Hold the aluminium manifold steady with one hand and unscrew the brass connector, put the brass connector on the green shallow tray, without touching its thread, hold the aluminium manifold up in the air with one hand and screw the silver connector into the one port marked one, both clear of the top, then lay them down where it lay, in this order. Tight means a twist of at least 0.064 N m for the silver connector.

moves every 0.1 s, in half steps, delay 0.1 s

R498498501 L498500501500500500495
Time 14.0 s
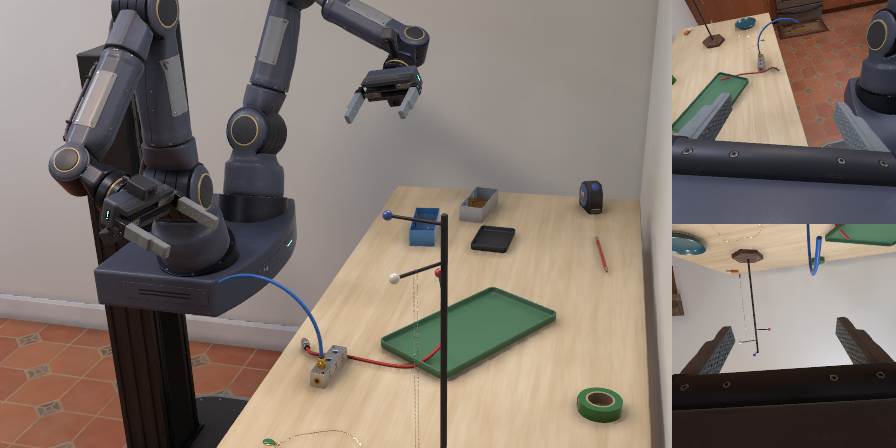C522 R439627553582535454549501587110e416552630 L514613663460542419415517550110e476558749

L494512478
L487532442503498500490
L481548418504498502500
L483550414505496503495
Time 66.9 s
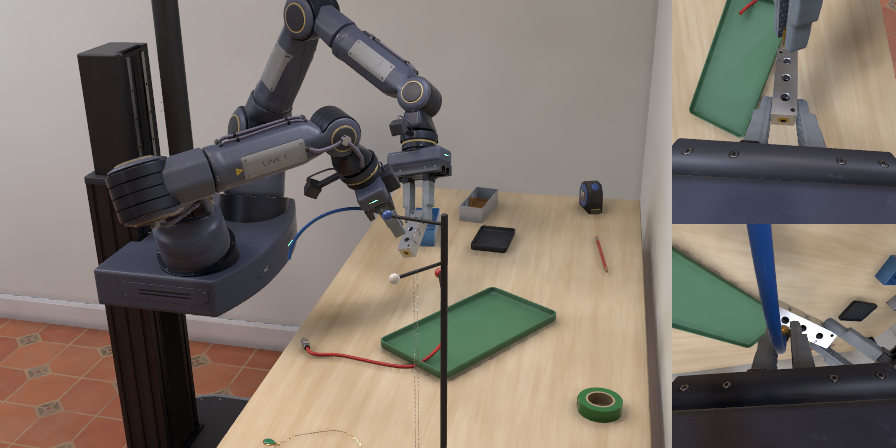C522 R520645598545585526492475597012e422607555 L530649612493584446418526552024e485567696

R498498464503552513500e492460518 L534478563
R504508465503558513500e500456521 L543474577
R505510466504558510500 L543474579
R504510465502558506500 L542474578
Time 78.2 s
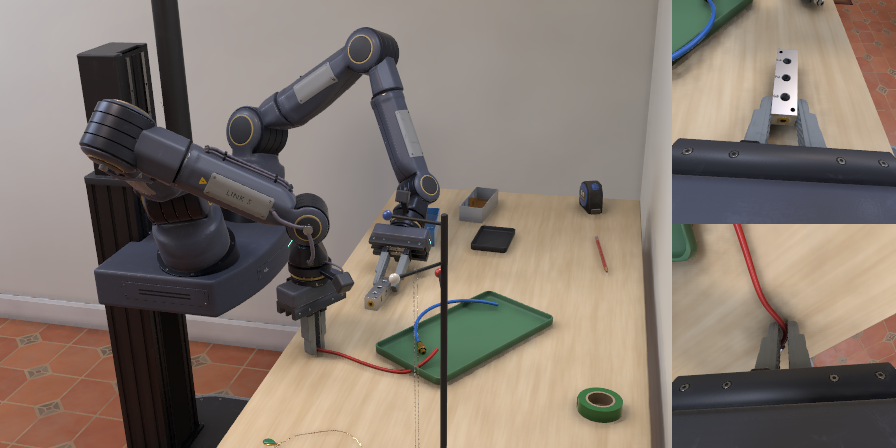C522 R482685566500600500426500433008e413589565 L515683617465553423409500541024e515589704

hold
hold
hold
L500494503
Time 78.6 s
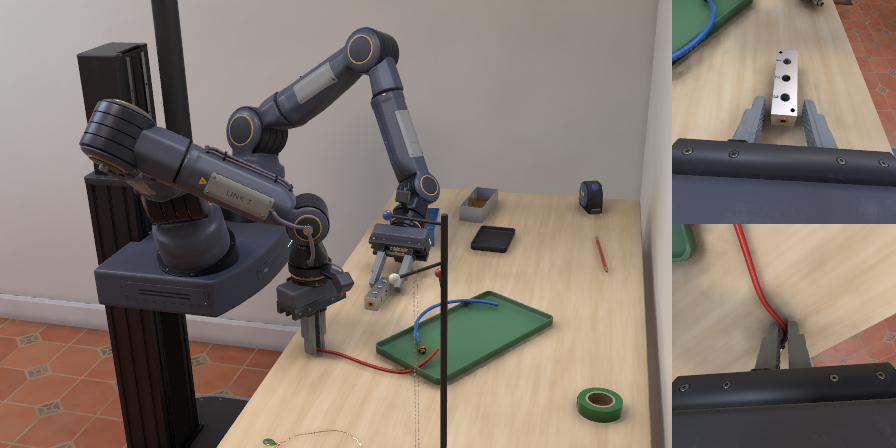C522 R482685566500600500426500433008e413589565 L514683617465553423409500541039e515589704

L501472507
L502448506502500499497
L509442489504496499500
L515446466507490499500
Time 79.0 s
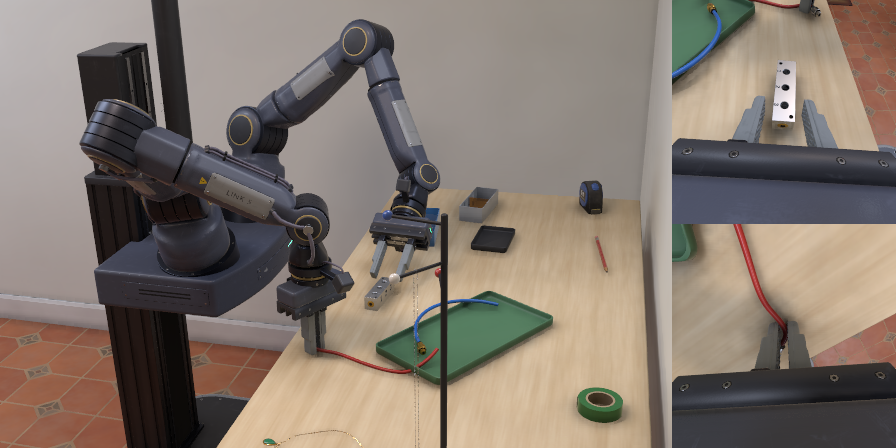C522 R482685566500600500426500433008e413589565 L515676618465553423409500541039e513585706

L525462438510484499494
L531474417513482497487
L532482409514480498500
L533484407514478498493
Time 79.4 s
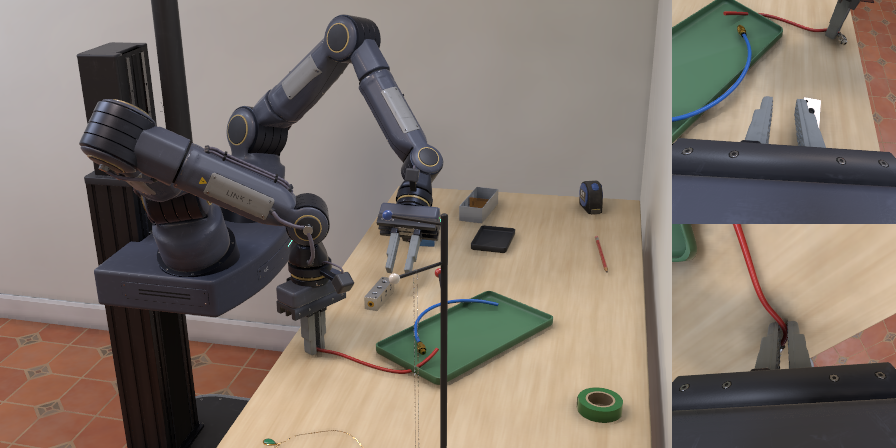C522 R482685566500600499426499433008e413589565 L521669603474560424405498531023e505580698

L533492407513478497500
L534500409514478495494
L534508409513476497500
L534514409513476497496
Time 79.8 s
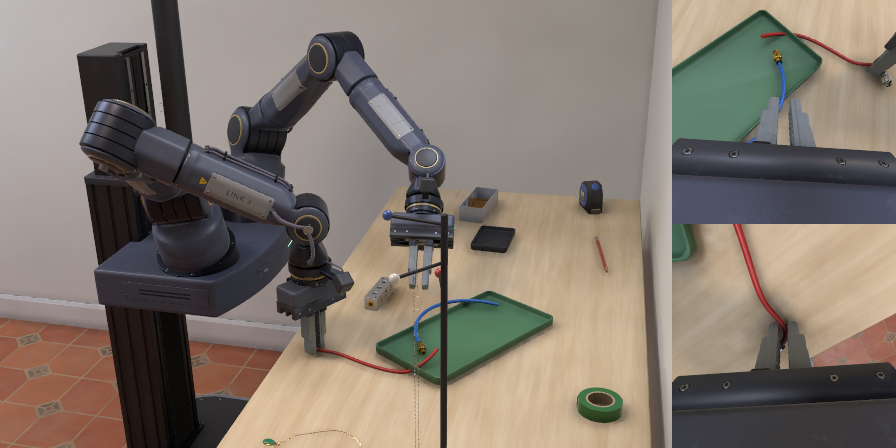C522 R482685566500600499426499433008e413589565 L528668583487569429401497515010e496585681

L534520412512476495500
L530522416510478496495
L525528428509482498500
L521536445507486496500
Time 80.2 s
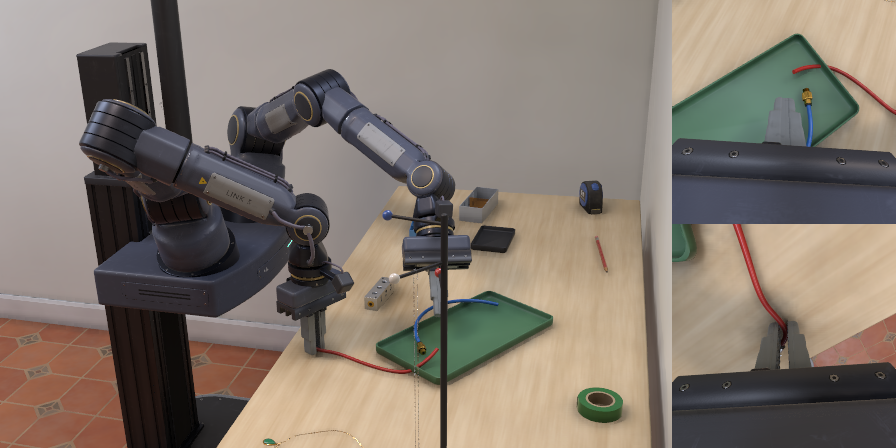C522 R482685566500600499426499433008e413589565 L535673564500575434400498499000e489602663

L512542471503490497500
R500498503 L505544490
L501532502
L500518503
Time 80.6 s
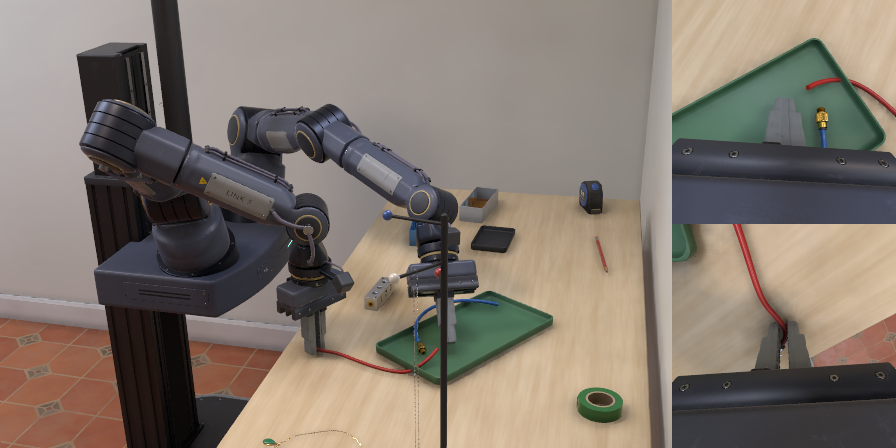C522 R482685566500600500426500433008e413589565 L537681558504577436400500493000e489618658

L498510504
L500510503
L498510501
L497512503
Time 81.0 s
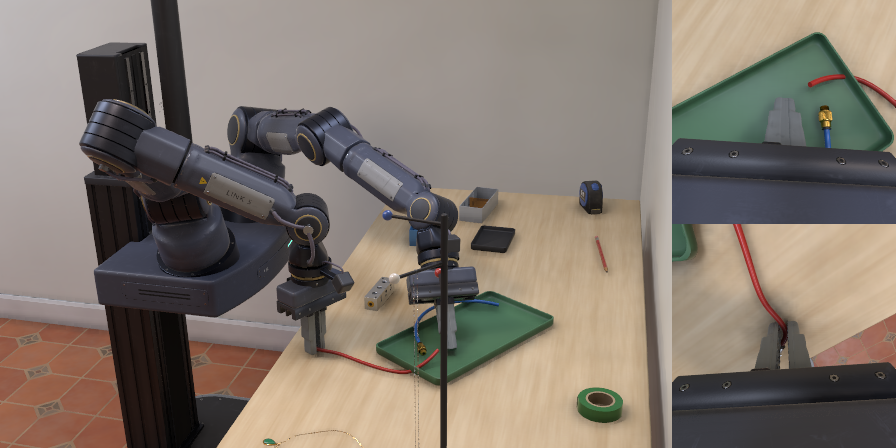C522 R482685566500600499426500433008e414589565 L537683558504576435400500493000e490619657

hold
L498512504
hold
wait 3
R489494481500486500500 L498516504
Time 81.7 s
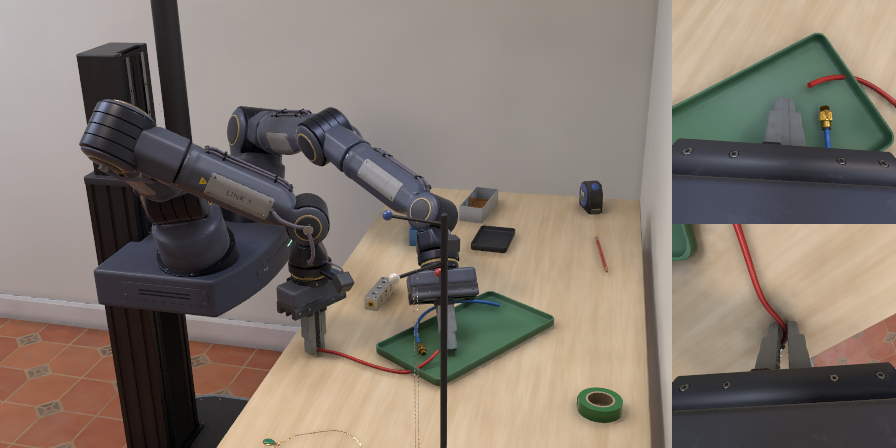C522 R482685566500600499426500433008e414589564 L537684558504576435400500493000e490619657

R477492459502470499500e470512497 L498518504
R475492447502464499500e465516493
R477492446500464500500e473516494
R482490446498466501500e479516494
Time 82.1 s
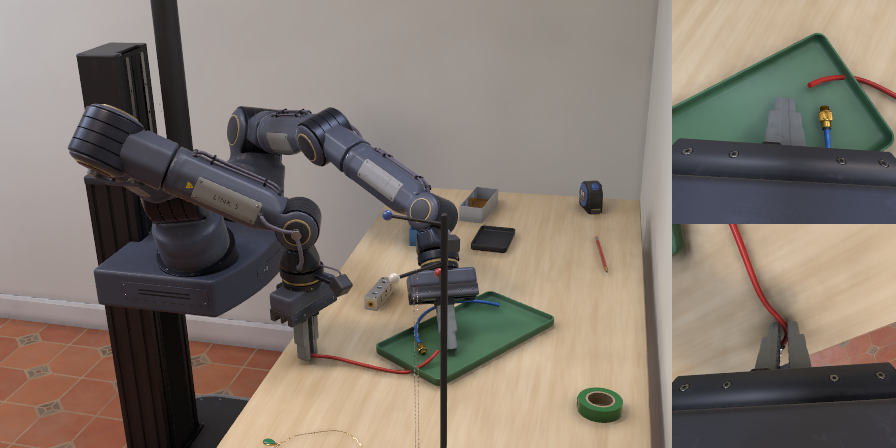C522 R479684559501600500439501421008e409591564 L537684558505576435400500493000e490619657

R483490444498464501500
R487492442498464501500
R488492441500464503500
R496492440500464503500
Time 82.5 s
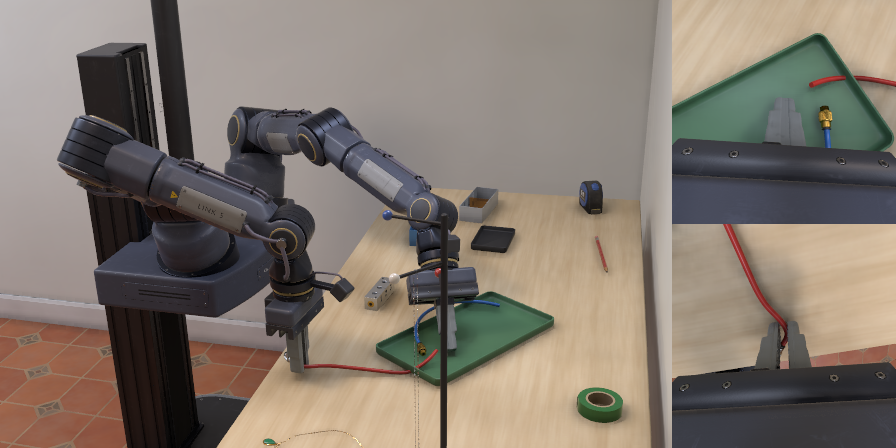C522 R476683547501600500462501408008e405594562 L537684558504576435400500493000e490620657

R498492440498466501500
R502492442498466501500e508530482
R502490445497468503500e512530484
R497492460497480503500
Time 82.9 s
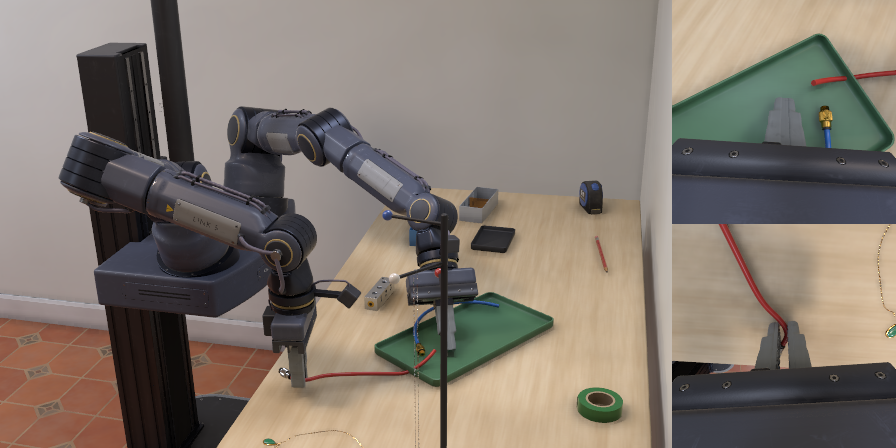C522 R477681534501600501487502401008e406600559 L537684557504575434400499493000e490620657

R489494481
R481496490497500503500 L504518510
R481496493
hold
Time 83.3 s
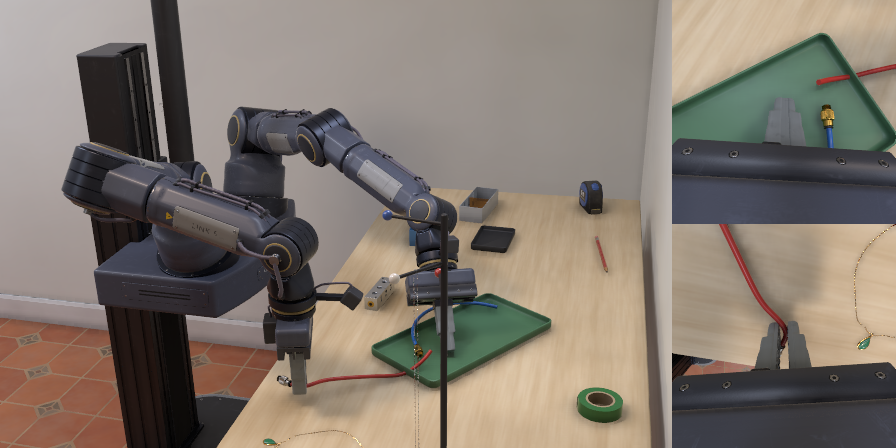C522 R477681529501600501497501400008e406602558 L536683557504575434400499494000e490620657

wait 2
R490498498 L505522512
R494498500 L508526512
R497498503 L512530516
R504498507 L516534521
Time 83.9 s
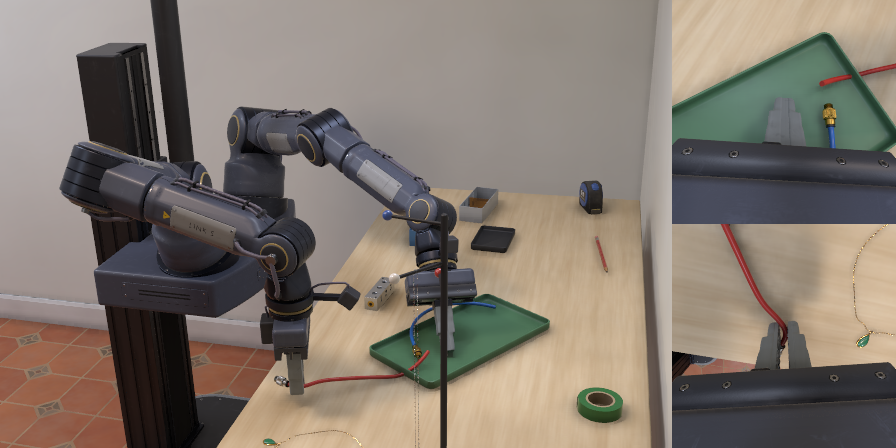C522 R476680529501600501497501400008e406602558 L536684557504575434400499494000e490620657

R509498511 L522536528
R512498514 L526536533
R510498515 L525536534
R509498513 L525536534
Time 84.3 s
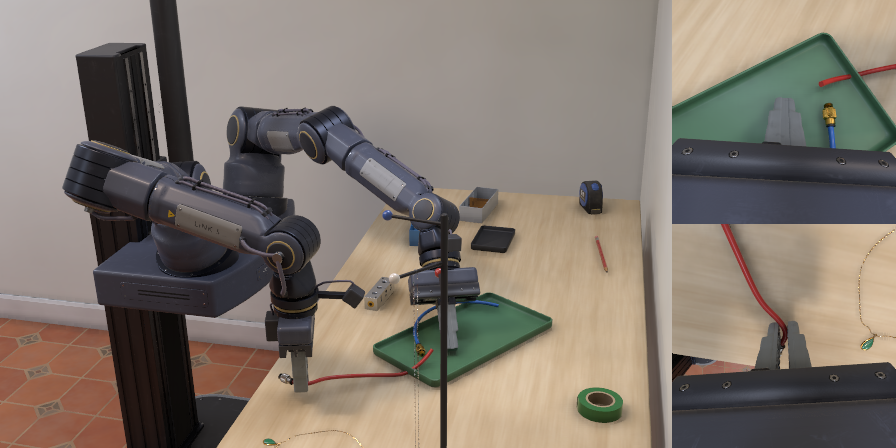C522 R478680531501600501497501400008e407602558 L538684558503574433400499494000e491619658

R506498510 L522536531
R504498510 L521536530
R495496504
R490496498
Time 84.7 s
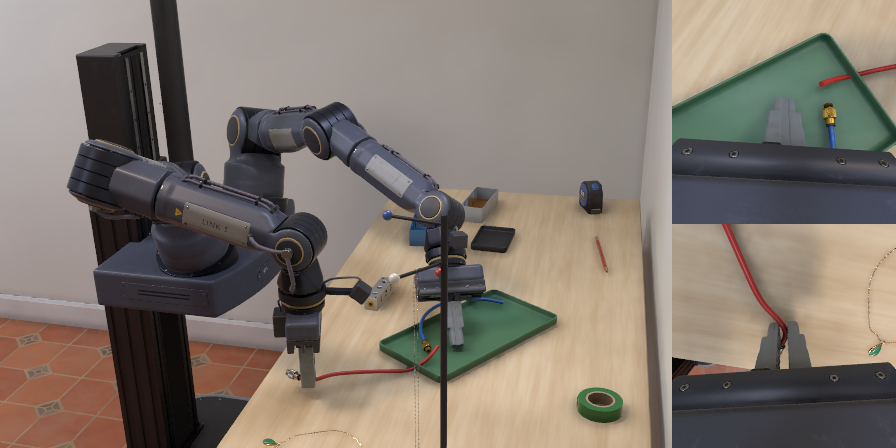C522 R480681534501600501497501400008e409601558 L541684561503574433400499494000e493617660

R486498496
R482498495 L511536522
R481498493
R478498493
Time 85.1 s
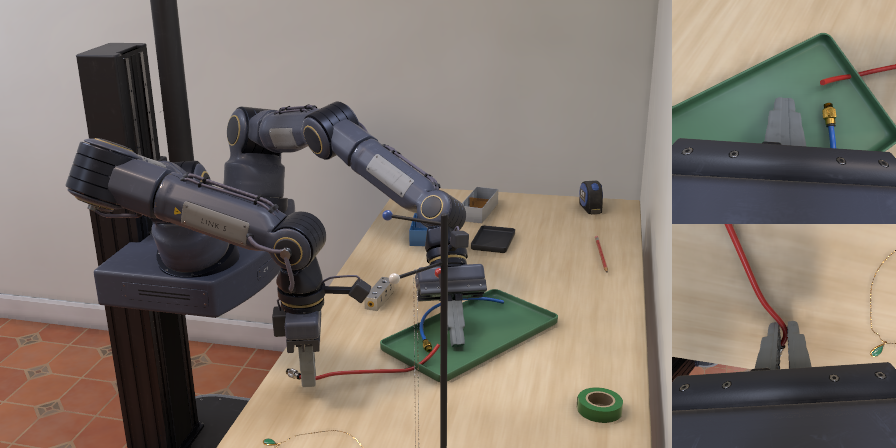C522 R480680534502600501498501400008e408601558 L541683561503574432400499494000e493617660

R478498493
hold
hold
R485482486495498515500 L511540519
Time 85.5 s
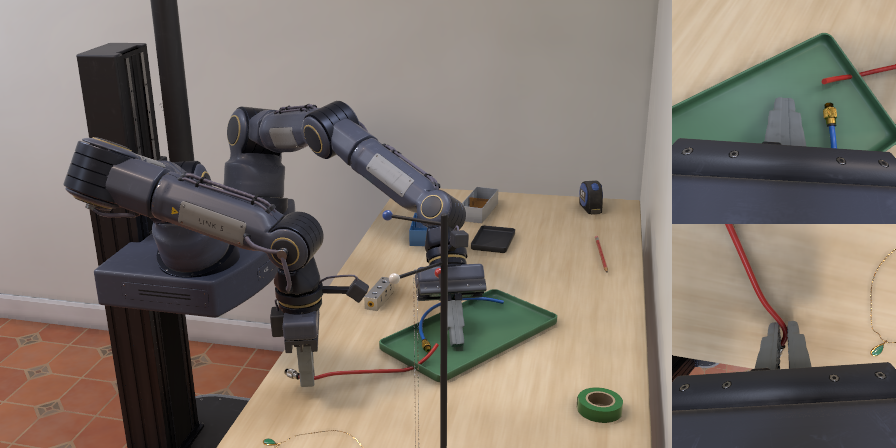C522 R480680534503600501498502400008e407601559 L541683561503574432400498494000e493617660

R490466479490494525500e537490500 L511542519
R497458479488492529500 L511542519
R497458479488492529500
R500456479485490529500
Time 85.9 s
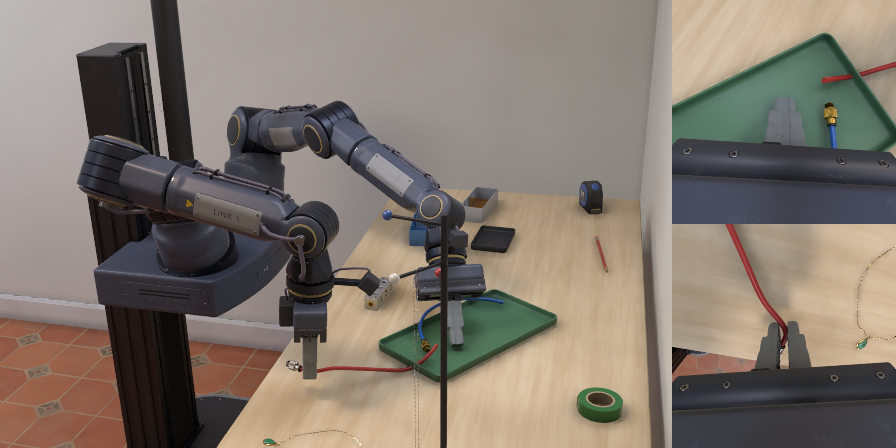C522 R481675532492600498503498400008e414600558 L541684561503574432400498494000e493617660

R501456480484492527500
R504456483484492527500
R507454483484492527500
R508454485484492527500
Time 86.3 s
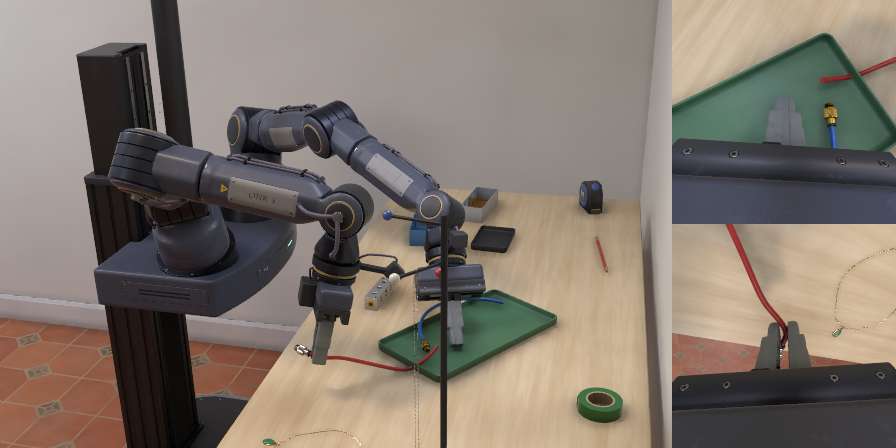C522 R485668530476597489512492401008e425598559 L540684561503574432400498494000e493617660

R509454486484492527500 L511542519
R512454487481490527500
R512456489481492524500e554484522
R503464492486496517500
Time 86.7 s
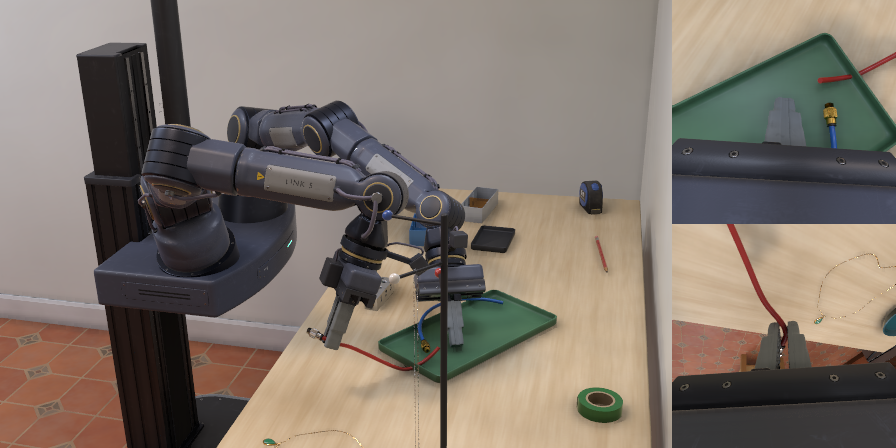C522 R490661529462590480522487403008e437598561 L540684561503574432400498494000e493617660

hold
hold
hold
R492486494 L509538519
R496492495e508490509 L506534516
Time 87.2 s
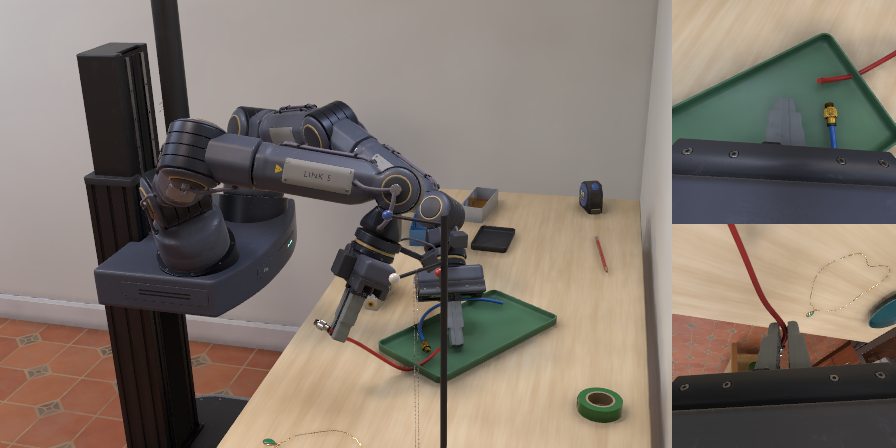C522 R491659529457587476525486404008e442596563 L540684561503573432400499494000e493617660

R496496498496504501500e506488510 L505530514
R494502502497506497500e498488507 L502528514
R485516510502512487500 L501526513
R476530515507518478500
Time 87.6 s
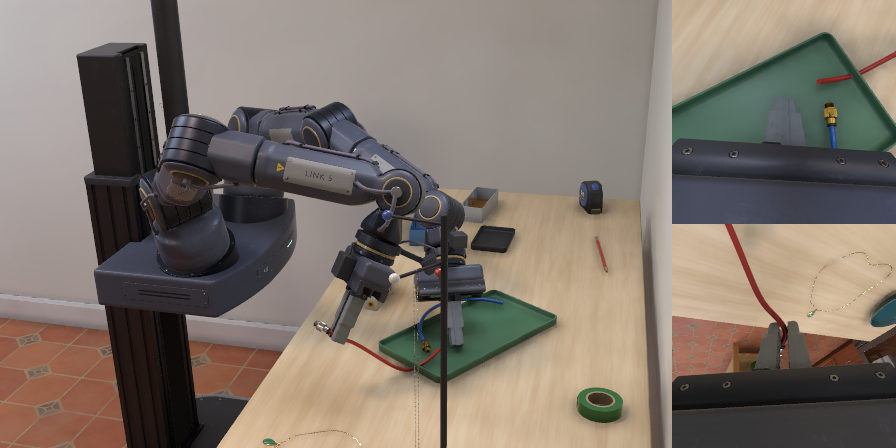C522 R491660529457587476523485404008e442595564 L540684561504574433400499494000e492617659

R472538519510522472500
R476540521512522471500
R479542521512522471500
R481544524509522471500
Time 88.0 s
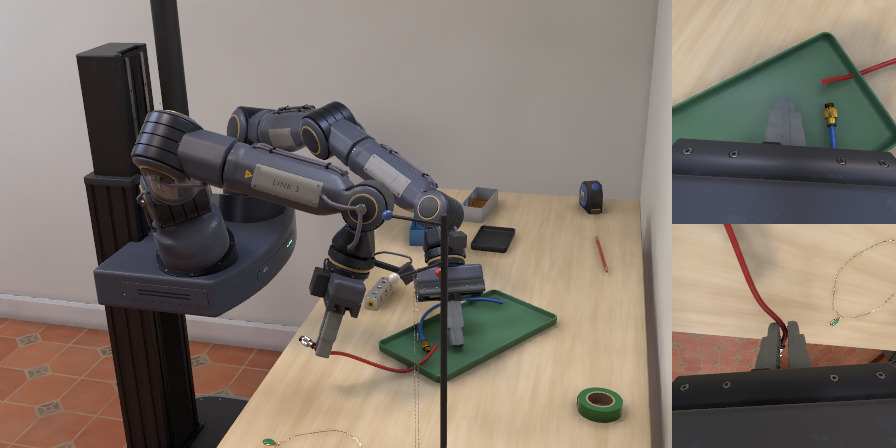C522 R485668532469594487507489401008e431593563 L541684561505575434400500493000e492617659

R485546526508522469500e438500496
R487546527508522469500
R490544525506522471500
R491542524506522473500 L498526510
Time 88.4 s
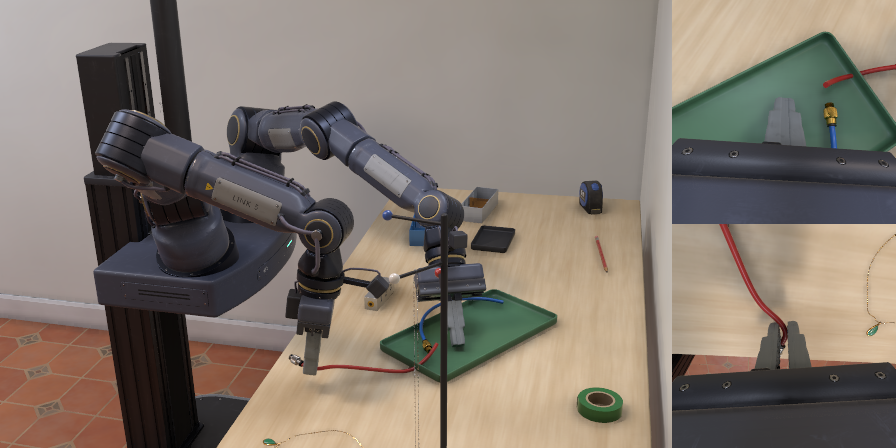C522 R480678536487599497490495401008e419592562 L541684561505575434400500493000e492617659

R496534514504514480500
R501524507501506492524
R503512503
R503504503500500500500
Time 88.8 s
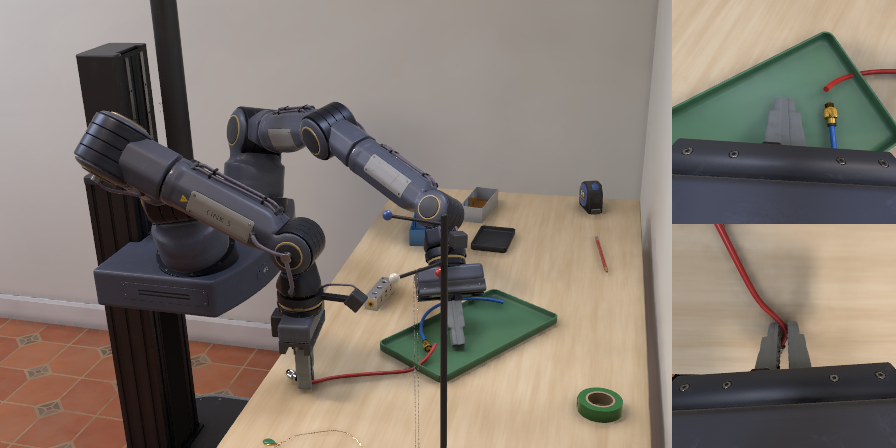C522 R479685539500600500479500402008e412593562 L541684561505575434400500493000e492617659

hold
R501498502
hold
hold
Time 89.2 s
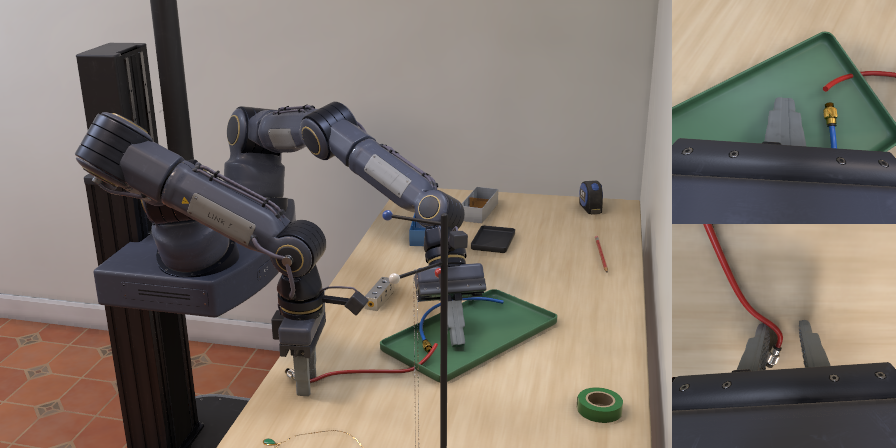C522 R479686539500600500479500402032e412593562 L541684561505575434400500493000e492617659

hold
R501472502
R504446502499498498500e492480512
R520436504500490494500
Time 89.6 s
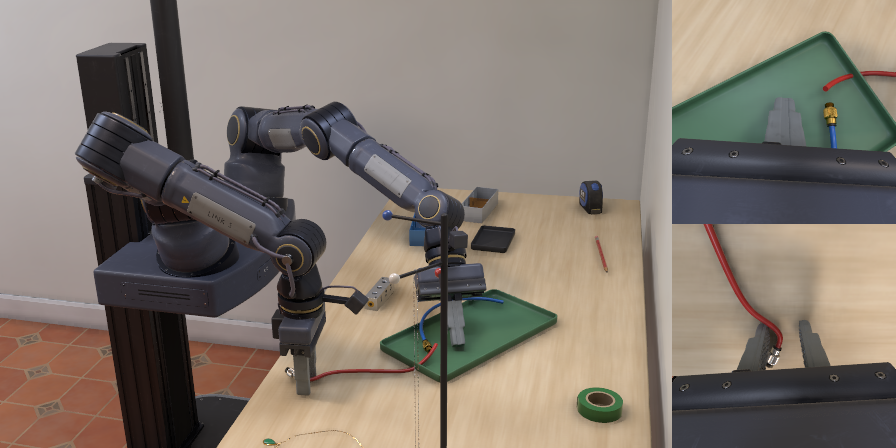C522 R479684539500600500479500402032e412592563 L541684561505575434400500493000e492617659

R538448510503478492497
R566468514504464486500
R587488520504454480495
R593498522506450479500
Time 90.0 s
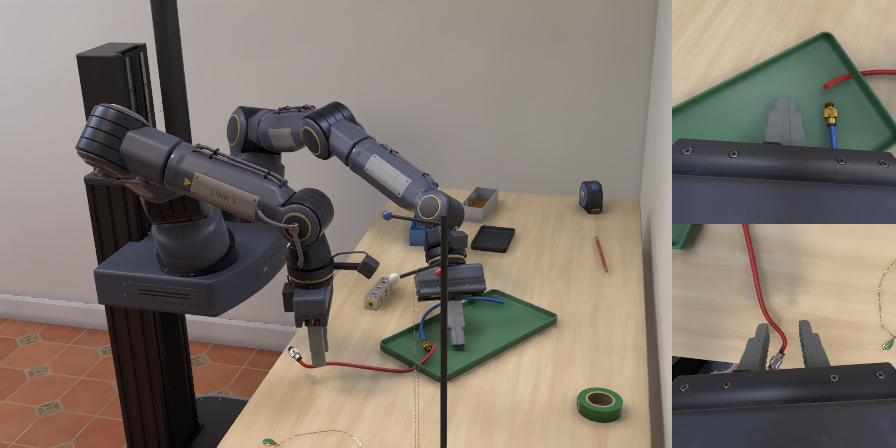C522 R487673541506600502495502400032e413591563 L541684561505575434400500493000e492617659

R593498522504448478500e537556470
R593498522504448478500e542560472
R595498523504448478495e551560477
R595498523504448478500e559558483
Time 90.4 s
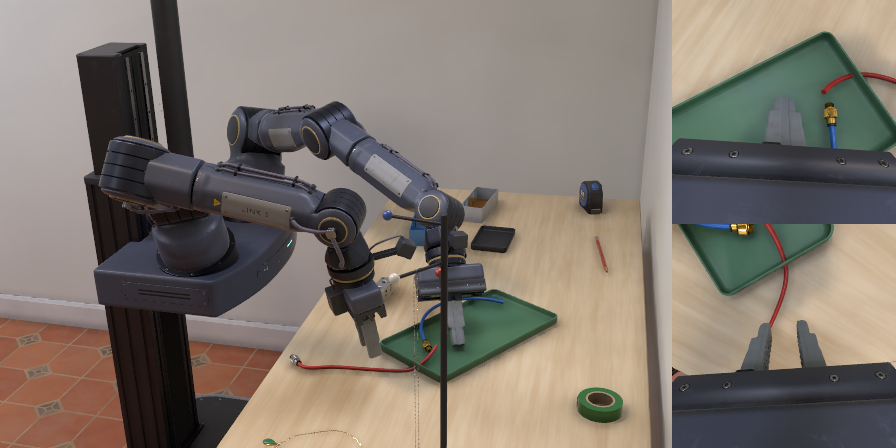C522 R507673545519598511533504406027e422602557 L541684561505575434400500493000e492617659

R586498523504452480500e559556488
R553498515502470487500
hold
hold
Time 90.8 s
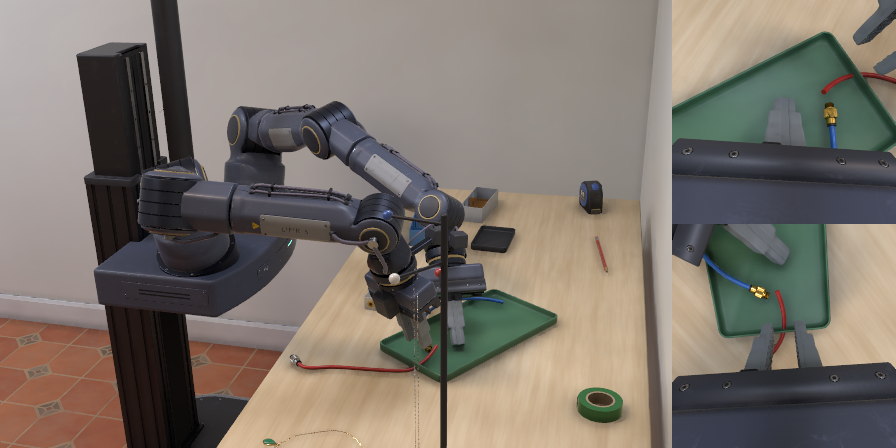C522 R524673549526594521561501421022e433612554 L541684561505575434400500493000e492617659

R498498501
R501500502499500498497
R507512508495500504500 L498530510
R509524513492498509500 L498532510
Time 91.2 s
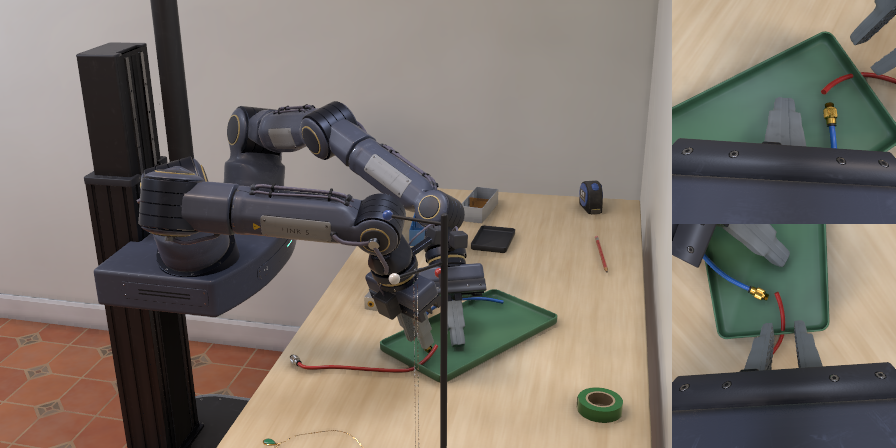C522 R525673549527594521562500421022e433612554 L541684561505575434400500493000e492617659

R513530518491498511500 L498536510
R512530514491498508500 L498538510
R508526509
R504522505497500503500
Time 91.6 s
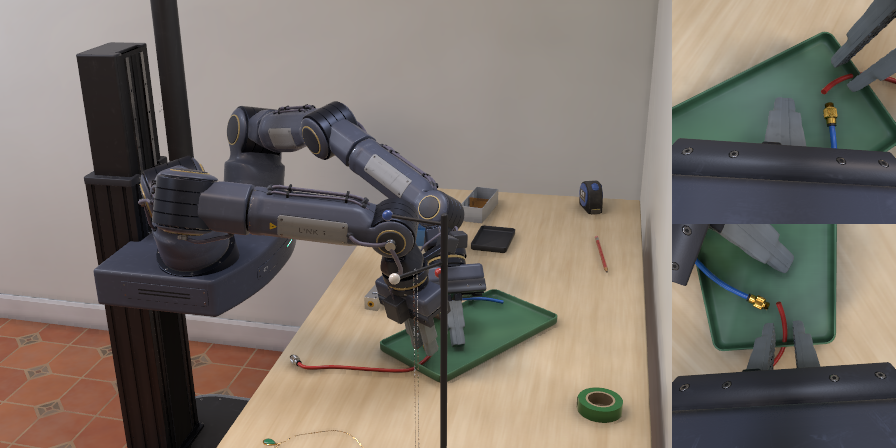C522 R527679552521597516563499422019e439613555 L541684561505574433400500493000e492617659

R503518503
R503516503
R500510503
hold
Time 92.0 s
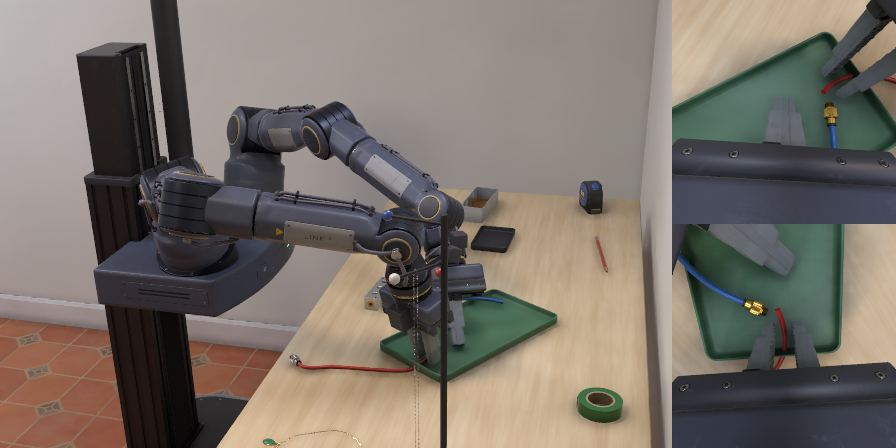C522 R528684552519597515563499422019e440615555 L541684561505574433400500493000e492617659

hold
R500498500500500500481
hold
hold
hold
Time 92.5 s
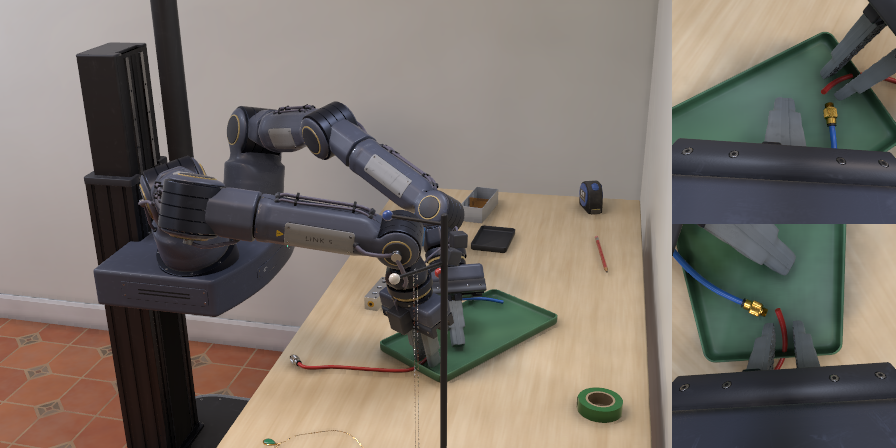C522 R528684552519597515563499422019e440615555 L541684561505574433400500493000e492617659

hold
hold
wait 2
R500496503509500489500
R500492503518500479500
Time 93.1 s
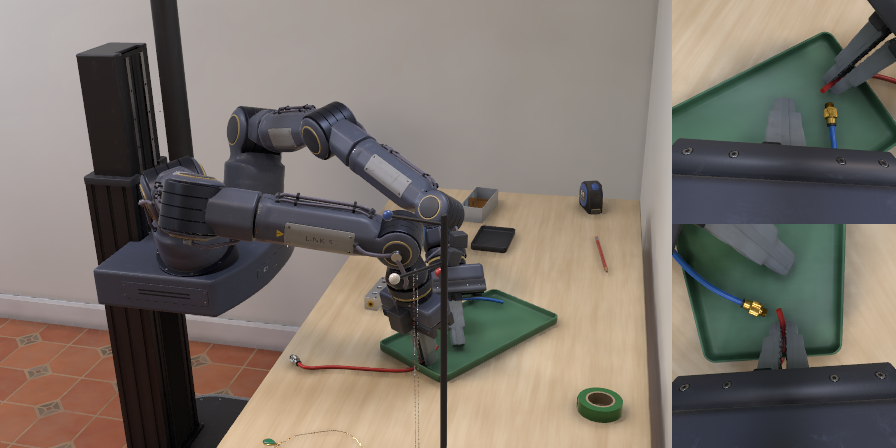C522 R528684552519597515563499422004e440615555 L541684561505574433400500493000e492617659

R498490501522500473500
R498490501522500473500e450542482
R498490501522500473500
R498488501522500473500
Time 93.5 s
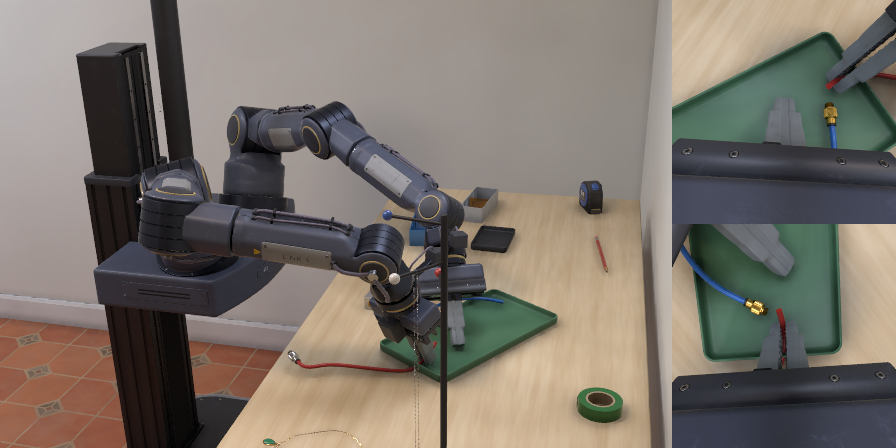C522 R528683552535589528563499422004e431621552 L541684561505574433400500493000e492617659

R498488501522500473500
R497488500523500472500
R497486500523500472500
R496486498520500474500
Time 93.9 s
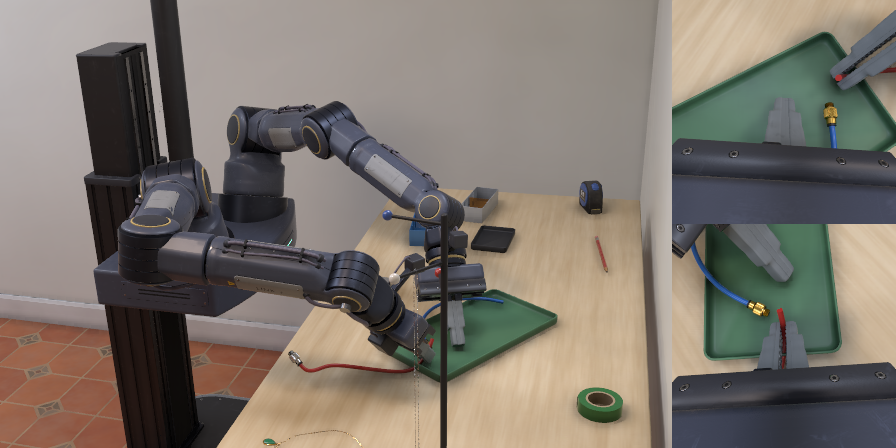C522 R527682552552575541563499422004e422631550 L541684561505574433400500493000e492617659

R497488500514500483500
hold
hold
hold
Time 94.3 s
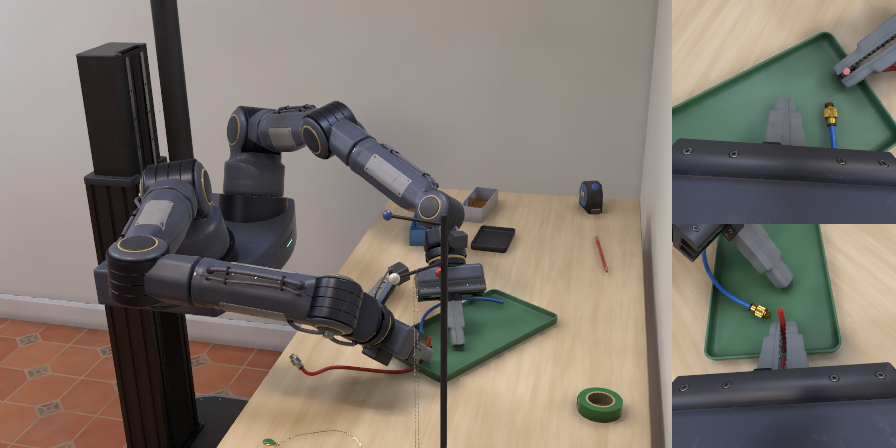C522 R527681552560565547562499422004e418638550 L541684561505574433400500493000e492617659

hold
R495490497
R489490494
R486490491
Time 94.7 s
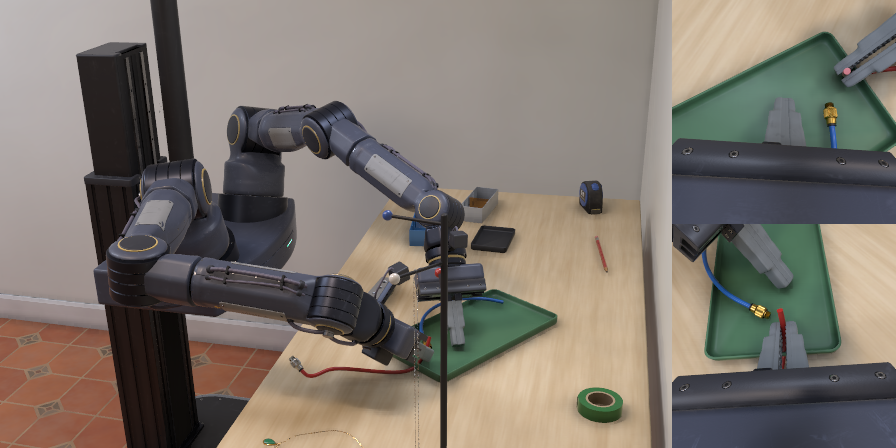C522 R527681552560565547562499422004e418637550 L541683561505574433400500493000e492617659

R484490488 L498540510
R483494486
R480494486
R480500486 L502538514
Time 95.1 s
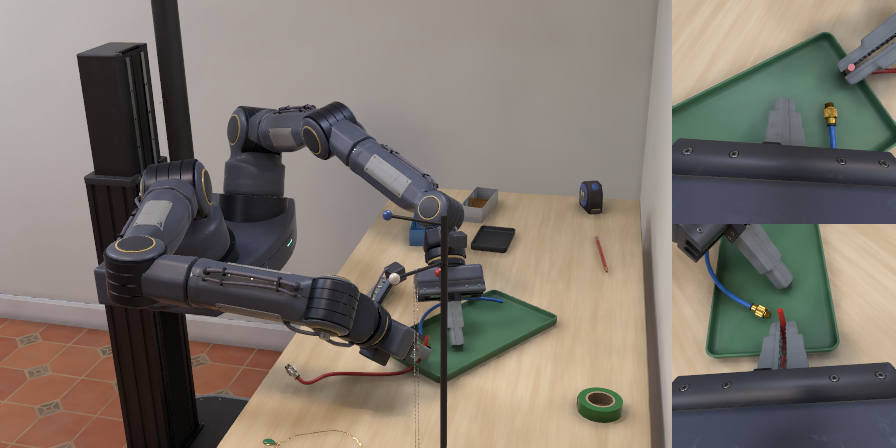C522 R526679551561563548563499422004e417638550 L541684560504574433400500493000e492617659

R478502484
R477502483
hold
R483504486
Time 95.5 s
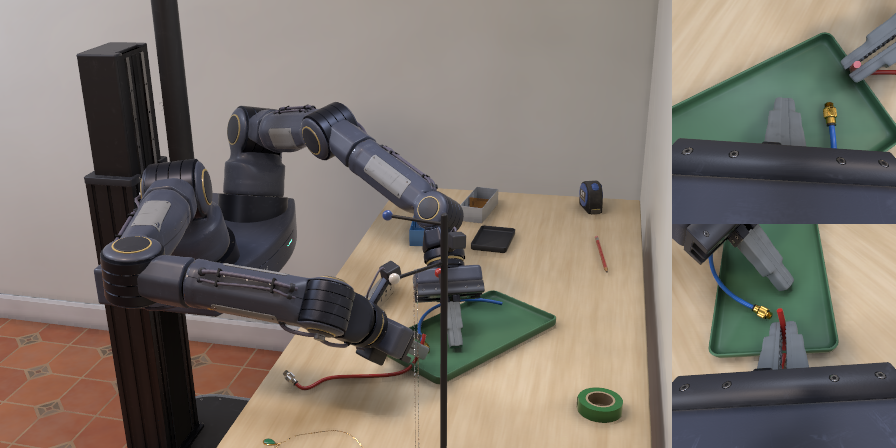C522 R525679550561562549563499422004e416638550 L540684560504574433400499494000e492617659

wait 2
R484500488
R486496491
R491492492
R492488494
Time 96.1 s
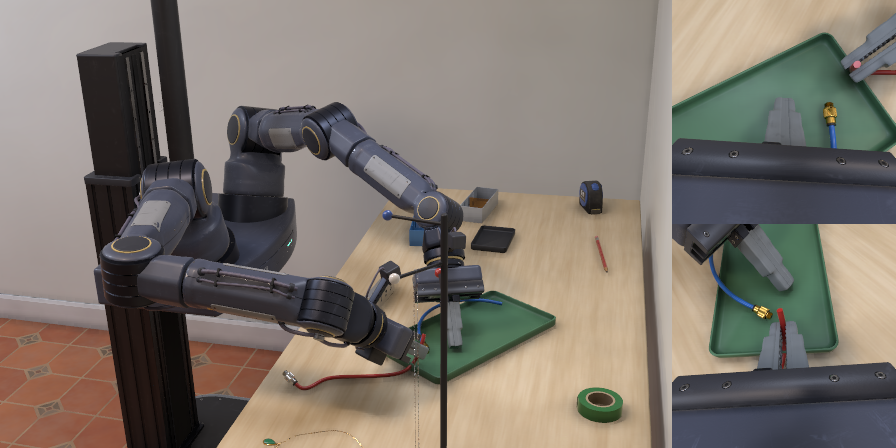C522 R525679550561562549563499422004e416638550 L540684560503574433400499494000e492617659

R495486497
R496482498
L507538518
L503538516
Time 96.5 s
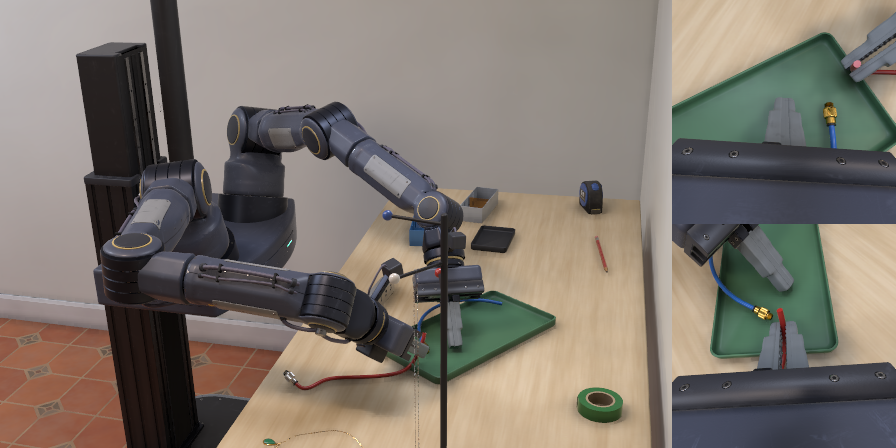C522 R525677550561563548562499422004e416636550 L540684560504574433400499494000e492617659

R499504498
hold
hold
hold
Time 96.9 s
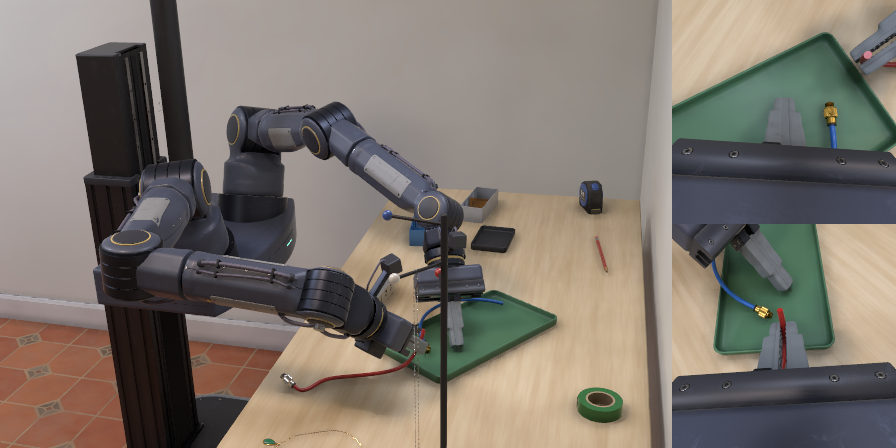C522 R524676550560564548562499422004e416635550 L540684560504574433400500493000e492617659

R501504489489498512500 L502526514
R502508475479498524500e538464501 L502514514
R502506469474498531500 L502500514
R499506469472498532500 L499482511
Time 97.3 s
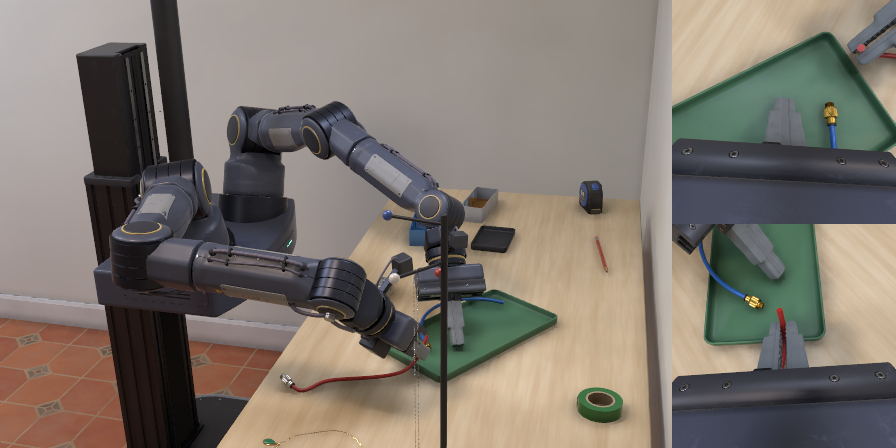C522 R525678546552574542564499423004e420631550 L541684561504575434400499493000e492617659

R498504467472496532500 L496450511
R496504469474496531500 L492424518500504500510e485450508
R498504470475498530500 L483436544496510501500
R499504469475498530500 L473458569491516502517
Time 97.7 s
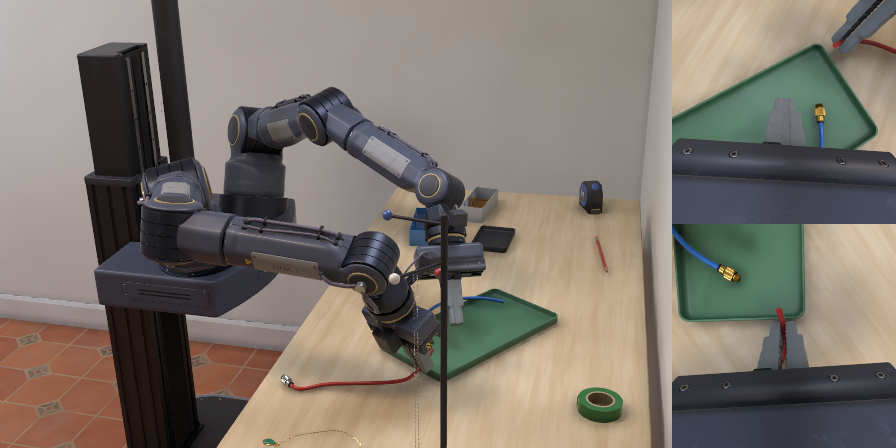C522 R525679539532591527566500425004e432622552 L540673564503576435400499495000e491610661

R499510472476498527500 L466476588489520502500
R499516477479498524500 L462482594489522502524
R498522486486498515500 L459488596489524502500
R498526494494500505524 L458494598487524503508
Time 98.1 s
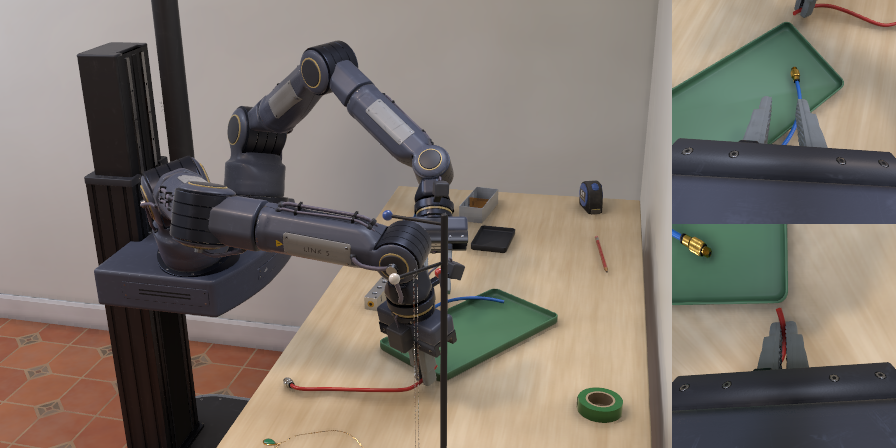C522 R525682533514598513567500426004e444618555 L533668582492570429400498509026e493589674

R497520500 L459502596487524503500
L461508598487522503508
L462516597486522505500
L462522597484522503508
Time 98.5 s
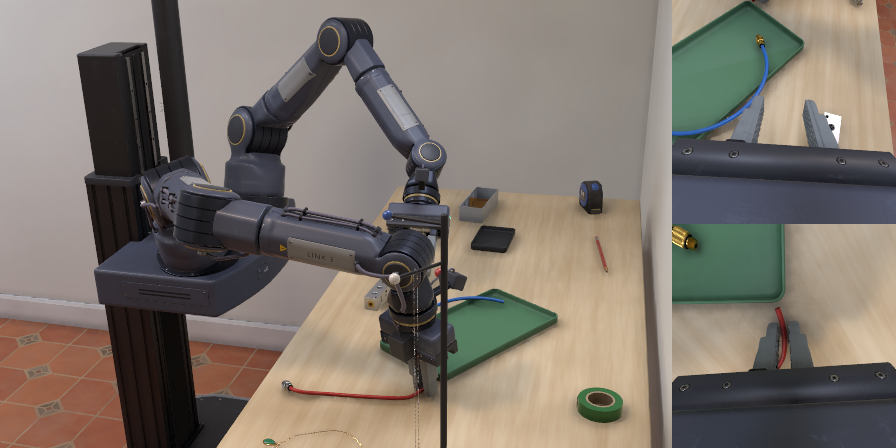C522 R525685532513598512567500425018e445619556 L525669602479563425403498526042e501580692

L464524595484522503500e538506565
L462522594484522503500
L474514565489516502500
L491506526
